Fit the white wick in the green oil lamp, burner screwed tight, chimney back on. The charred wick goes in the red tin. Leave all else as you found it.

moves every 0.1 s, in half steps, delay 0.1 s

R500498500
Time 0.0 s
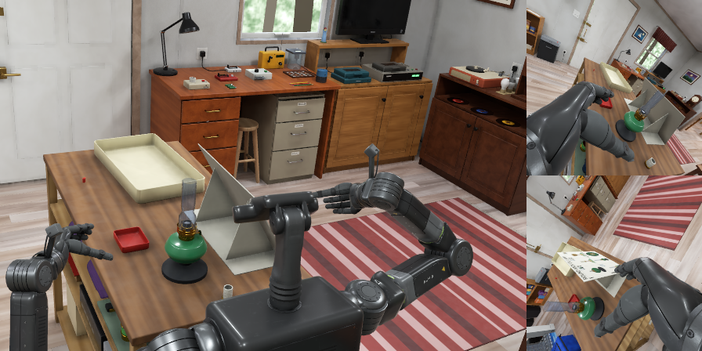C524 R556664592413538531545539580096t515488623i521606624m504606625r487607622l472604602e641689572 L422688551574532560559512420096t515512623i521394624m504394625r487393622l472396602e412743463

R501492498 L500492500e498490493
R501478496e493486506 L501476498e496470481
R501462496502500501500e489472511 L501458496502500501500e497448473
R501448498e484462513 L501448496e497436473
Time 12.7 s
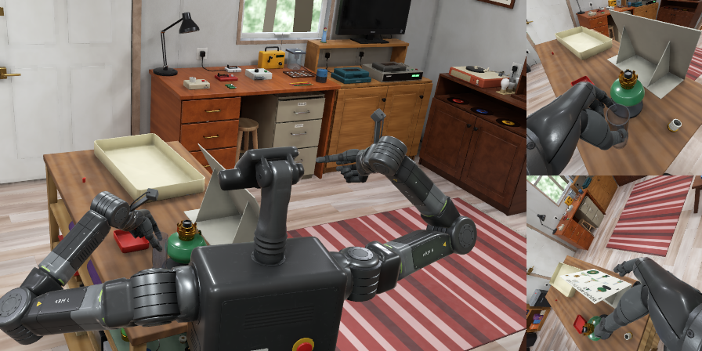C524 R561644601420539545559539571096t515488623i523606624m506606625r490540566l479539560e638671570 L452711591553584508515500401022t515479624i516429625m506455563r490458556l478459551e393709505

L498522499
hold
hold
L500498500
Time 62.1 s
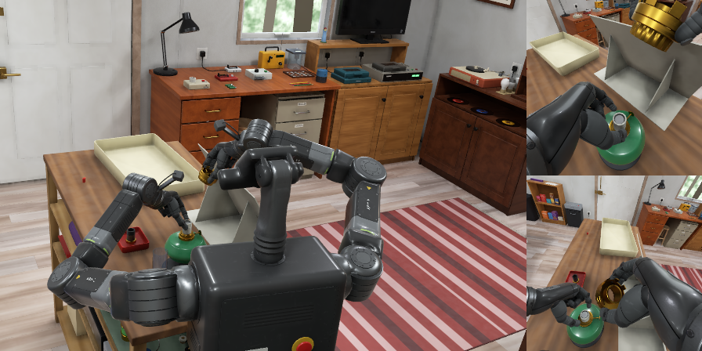C524 R480678635457590492473495596050t517514624i524579625m506580625r490543556l478542551e585654600 L465712628555584504506500400024t516481625i515427625m506456567r490459559l478459553e411709538

R465554481513446477500i498487498 L467462471t500505500i500494500m500500505r500500504l500500503
R465554481513446477500 L461468447t500509500i500491500r500500502l500500502
R465554481512446479500 L459482422m500500502r500500502l500500502
R465554480512446479500t501524495m500489497 L459492408r500500502e448500423
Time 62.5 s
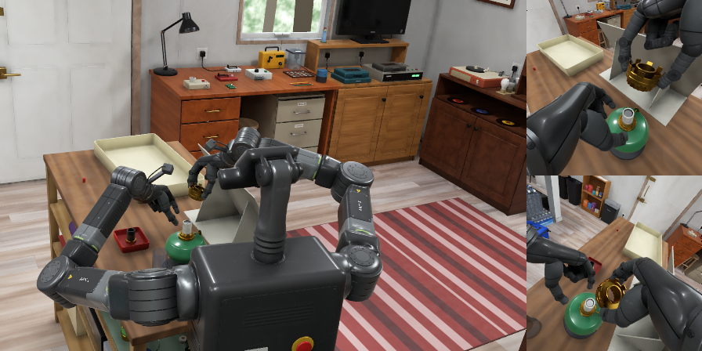C524 R473690632476596487438495578050t517514624i524579625m506579625r490543556l478542551e578659602 L458706621555584504507500400034t515487625i515419625m506457573r490459564l478460558e406706535

R471552482511452481500 L459498402
R478552485509462486500 L461498403r500500501l500500501
R488548492506478492500 L464502406
R497540497 L467506414499502502500
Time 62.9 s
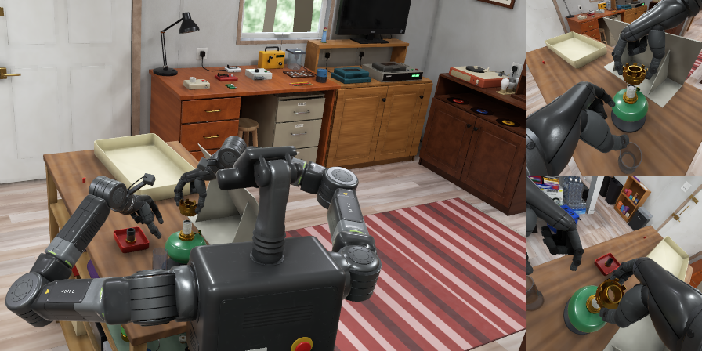C524 R468701629492599488417500555050t517514624i524579625m506579625r490543556l478542551e569664603 L449706602554584504507501400038t516490624i515417625m506457574r490459566l478461559e396707517

R503522499 L477512436
L488516459
L497512483
Rt500525495 L501504494
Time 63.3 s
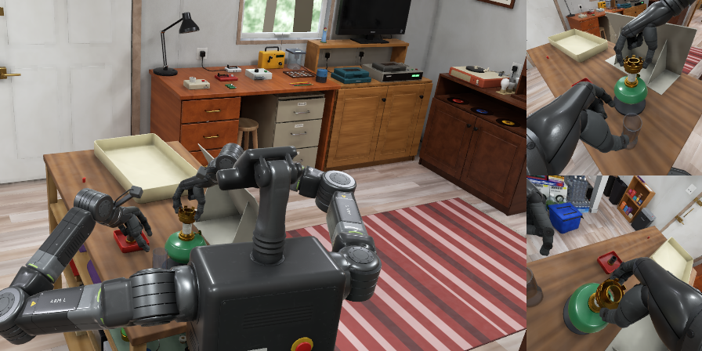C524 R468706629493599489416500554050t517514624i524579625m506579625r490543556l478542551e568667603 L444708590554584504506501400039t516490624i515417625m506457574r490460566l478461560e391706502

hold
hold
hold
R503498497
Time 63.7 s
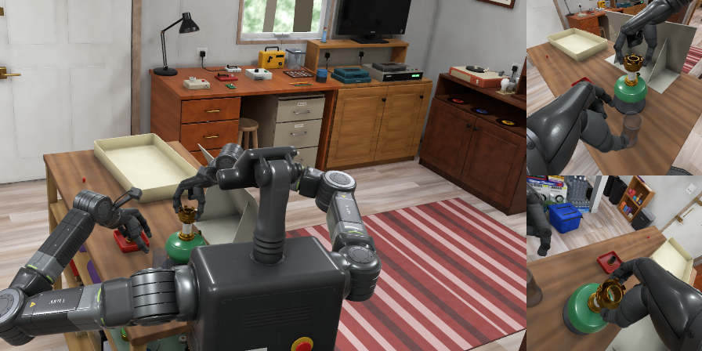C524 R468706629493599489416500554050t515514624i524579625m506580625r490543556l478542551e568667603 L444709590554584503506500400039t516490624i515417625m506457574r490460566l478461560e391706501

R505502498
R505506498
R504508500
R504508500
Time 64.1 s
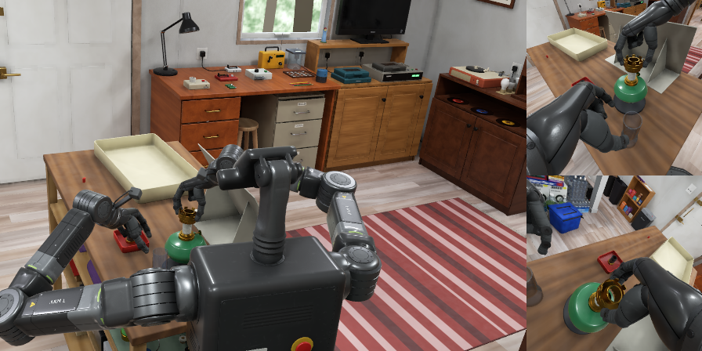C524 R468707629493599489416500554050t515514624i524579625m506580625r490543556l478542551e569667604 L444709590554584503506500400039t516490624i515417625m506457574r490460566l478461560e391706501

R503508499
R503508499
R503508499
R502506496
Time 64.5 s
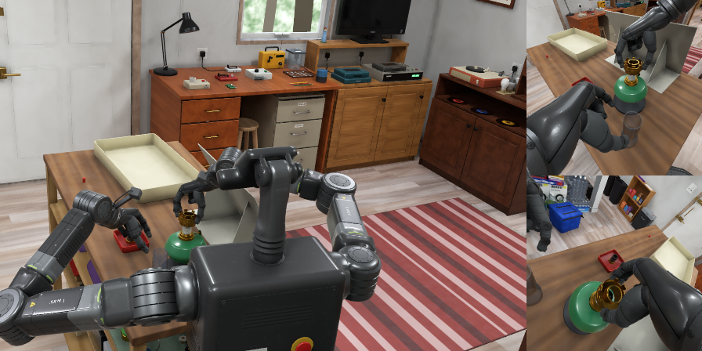C524 R468709629493599489416500554050t515514624i524579625m506580625r490543556l478542551e569668604 L444709590554584503506500400039t516490624i515417625m506457574r490460566l478461560e391706501

R499502493
R497500492
R501502494
R502504496503498499500
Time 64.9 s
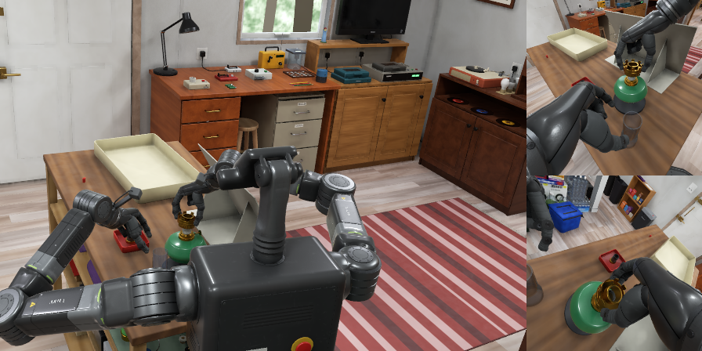C524 R467710628493599489416500554050t515514624i524579625m506580625r490543556l478542551e569669604 L444709590554584503506500400039t516490624i515417625m506457574r490460566l478461560e391706501

R503504499506498496500
R501504498510500493500
R502504496513500491500
R501508494513500491500
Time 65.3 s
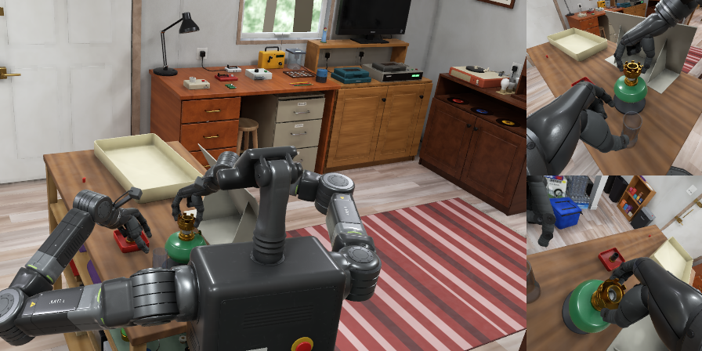C524 R467712628496600494416500554050t515514624i524579625m506580625r490543556l478542551e568668604 L444709590554584503506500400039t516490624i515417625m506457574r490460566l478461560e391706501

R502510496511500494500
R503510497506500496500
R503510499503500497500
R503510499
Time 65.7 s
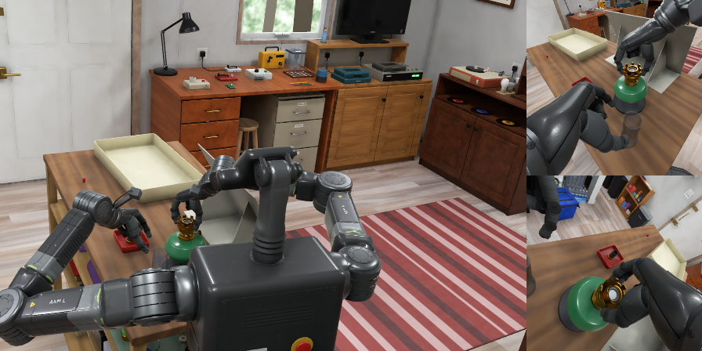C524 R467714628501600500416501553050t515514624i524579625m506580625r490543556l478542551e566667603 L444709590554584503506500400039t516490624i515417625m506457574r490460566l478461560e391706501

R503510499
R503508497
R503508497
hold
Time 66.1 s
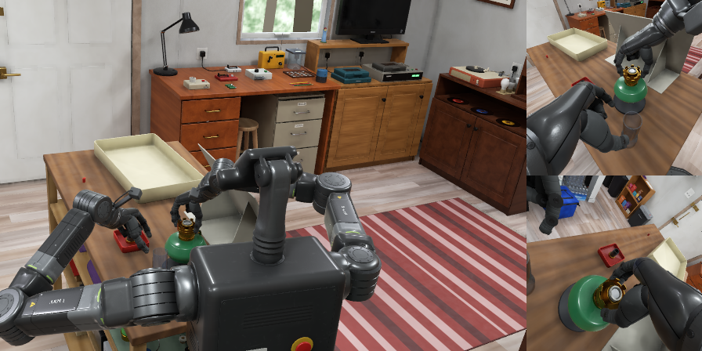C524 R467716628501600501416501554050t515514624i524579625m506580625r490543556l478542551e566668604 L444709590554584503506500400039t516490624i515417625m506457574r490460566l478461560e391706501

R503496499
hold
hold
hold
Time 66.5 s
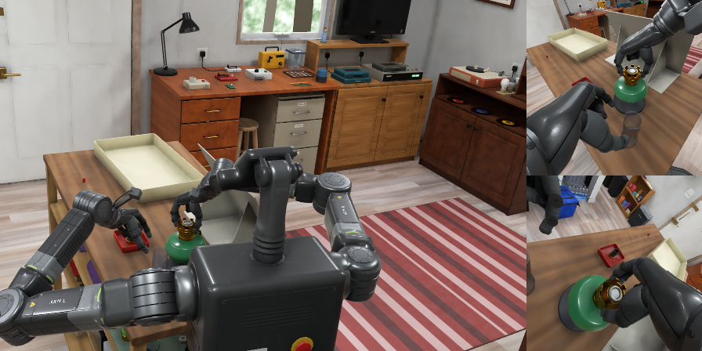C524 R467716628501600501416501554050t515514624i524579625m506580625r490543556l478542551e566668604 L444709590554584503506500400039t516490624i515417625m506457574r490460566l478461560e391706501

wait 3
R501500498
R501502498
R503504499
R503502499
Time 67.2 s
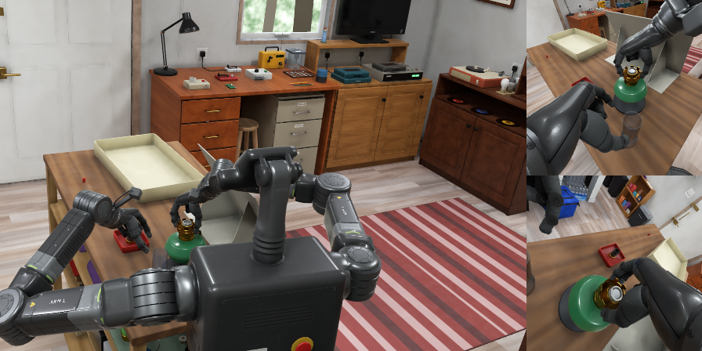C524 R467717628501600501416501554050t515514624i524579625m506580625r490543556l478542551e566668604 L444709590554584503506500400039t516490624i515417625m506457574r490460566l478461560e391706501

R503500497
R503500497
hold
hold
R503498497500506500500
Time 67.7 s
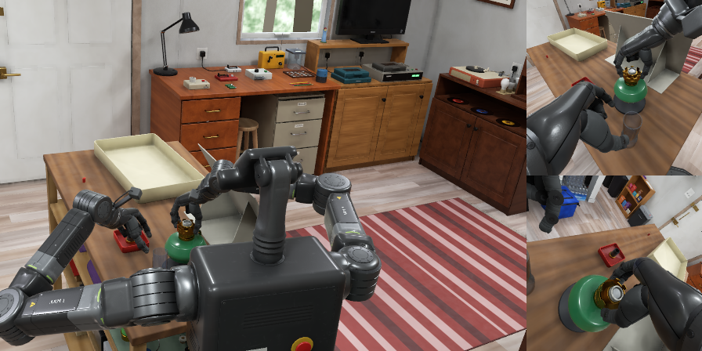C524 R467717628501600501416501554050t515514624i524579625m506580625r490543556l478542551e566669604 L444709590554584503506500400039t516490624i515417625m506457574r490460566l478461560e391706501

R503498499500518500500
R503500499500548500500
R503500497500578500500
R503500499500594500500
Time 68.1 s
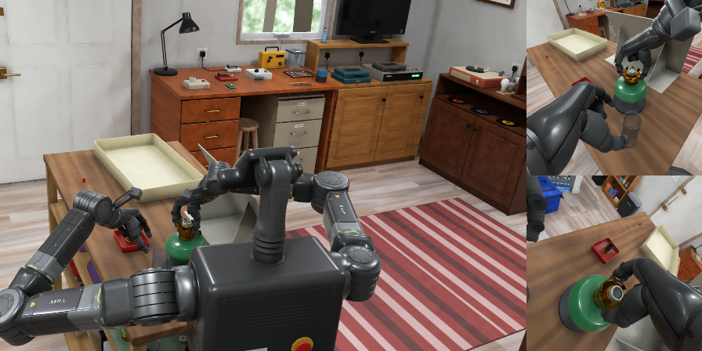C524 R467717628501600500430501571050t514515624i524579625m506580625r490543556l478542551e564667603 L444709590554584503506500400039t516490624i515417625m506457574r490460566l478461560e391706501

R503500499500598500500
R503500499501598498500t503525495i498486498m500487498
R503500497499598497500
R503500497498598499500
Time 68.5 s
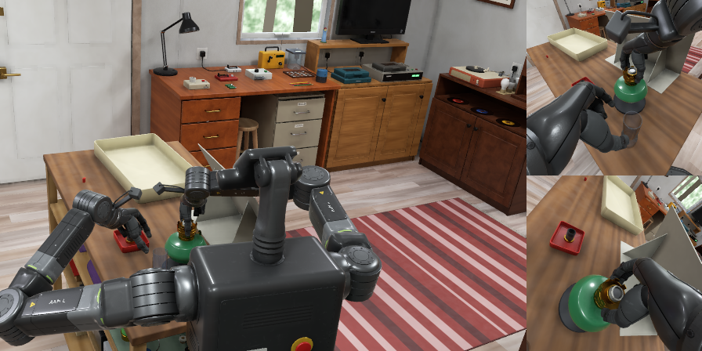C524 R467717628501600500490500600050t515515624i524579625m506580625r490543556l478542551e551663601 L444709590554584503506500400039t516490624i515417625m506457574r490460566l478461560e391706501

R503500497500596500500
R502500496501582498500
R503500495499566497500t502519497i499490499m501491498
R503500495498546499500t500506500i500496500m500497500
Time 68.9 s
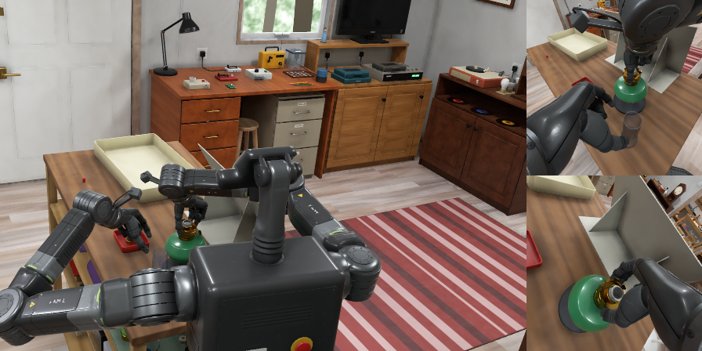C524 R467717628501600500550500586050t515515624i524579625m505580626r490543556l478542551e534664594 L444709590554584503506500400039t516490624i515417625m506457574r490460566l478461560e391706501

R503500495497528501500t500499500i500501500m500501500
R502500496499510502500t499499500
R502500496500492500500t500498500i499501500m500501500
R503500497500468500500t500497500i499501500m500502500
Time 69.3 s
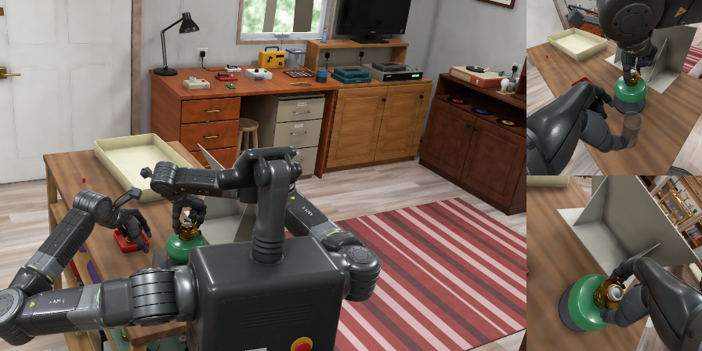C524 R467717628500600499564500577054t515513624i525582625m505582626r490543556l478542551e528666591 L444709590554584503506500400039t516490624i515417625m506457574r490460566l478461560e391706501

R503498499500444500500t500494500i499505500m500505500r500499501l500499501
R503498499499424502500t500494500i500506500m500506500r500497503
R504498500499412502500m501504500r500498506l500499504
R505498498499408502500t500498500i500501500m501500500l500499503e586500533
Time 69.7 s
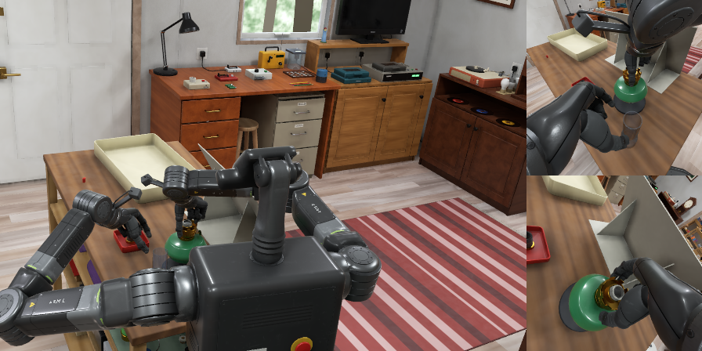C524 R467718628501600499527501596065t515507624i524587626m505588626r490541558l478541552e537664596 L444709590554584503506500400039t516490624i515417625m506457574r490460566l478461560e391706501

R505496498500406500500i500499500r500500503l501499506
R503496499501404503500r500500502
R503496499501406503500t500504500i500498500m500497499r500500504l501499505
R503498499499406502500t500506500i500495500m500495499r500500504
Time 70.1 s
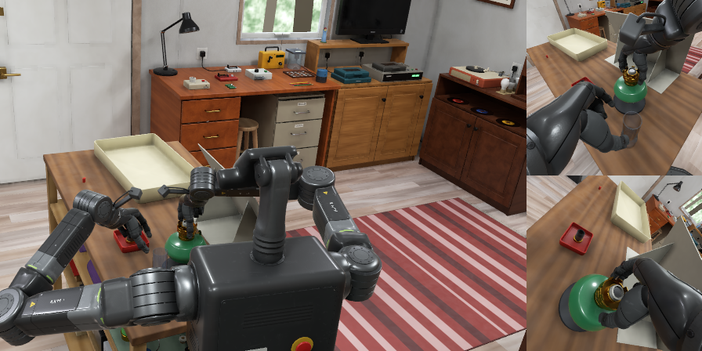C524 R467718628501600500461500592065t515506624i524587626m506587626r490540562l479539558e555664601 L444709590554584503506500400039t516490624i515417625m506457574r490460566l478461560e391706501

R503498499499412502500m500495500
R502498501498432504500t500505500i500495500m500495500
R502496501499458502500t500504500i500495500m500501500
R503498499499486502500i500498500m500498500l500500499
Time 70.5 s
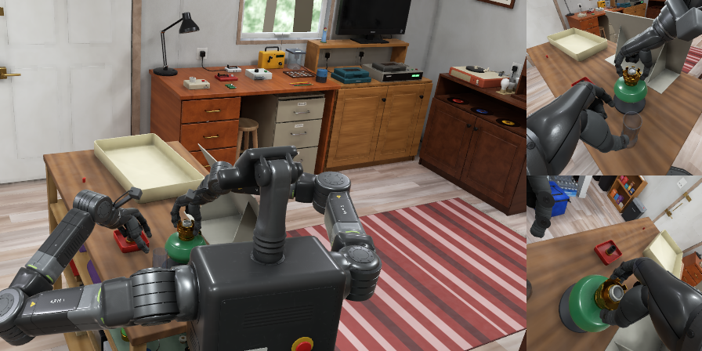C524 R467718628500600500419500558054t515512624i524582626m506582625r490540566l479539560e566668603 L444709590554584503506500400039t516490624i515417625m506457574r490460566l478461560e391706501

R503498497499510502500t500516498i499493499m500492498r500500498l500500498
R503498497500546500500t502530494i499487498m500485497r500500497l501500497
R503498499500578500500t503534492i498484498m499483496
R503498499500594500500t502531492i498482497m499482496r500500497l501501497
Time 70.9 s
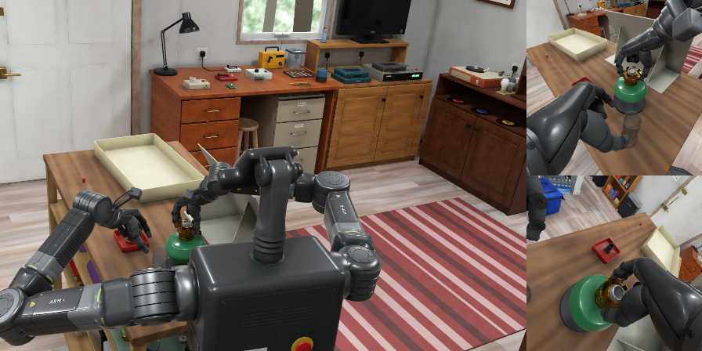C524 R467718628500600500430500571050t515516624i524580625m507582625r490540564l479539558e565667603 L444709590554584503506500400039t516490624i515417625m506457574r490460566l478461560e391706501

R502496501500598500500t502527494i499485498m499484497r500500497
R503496499501600498500t501521496i499488499m500487498l500500497
R503496499501598498500t500516497i499491499m500490498r500500497l500500498
R503498499500598500500t500512498i499493499m500492498l500500498
